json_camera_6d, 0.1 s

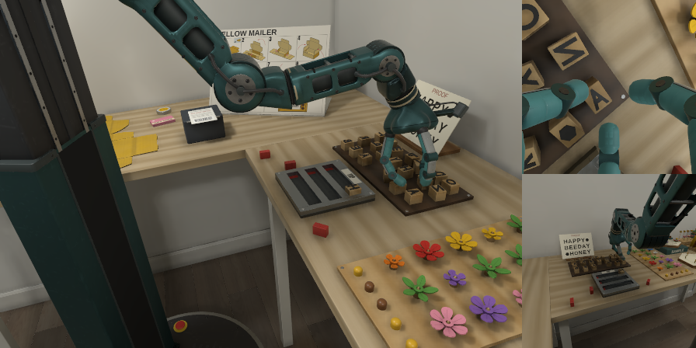R 312 7 751, 16 98 10, -77 19 -61, 39, tips 0 -28 152, 24 14 152, -24 14 153. Base. Camera 1317, -9 -87 -49
{"arm": {"position": [0.312, 0.007, 0.751], "rotation": [0.622, -0.023, -0.783, -0.766, 0.188, -0.614], "gripper": 0.039, "thumb": [0.000, -0.028, 0.152], "index": [0.024, 0.014, 0.152], "middle": [-0.024, 0.014, 0.153]}, "base": [0.000, 0.000, 0.000]}

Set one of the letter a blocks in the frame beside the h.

{"arm": {"position": [0.312, 0.011, 0.752], "rotation": [0.622, -0.023, -0.783, -0.766, 0.188, -0.615], "gripper": 0.039, "thumb": [0.000, -0.027, 0.153], "index": [0.023, 0.013, 0.152], "middle": [-0.024, 0.014, 0.153]}, "base": [0.000, 0.000, 0.000]}
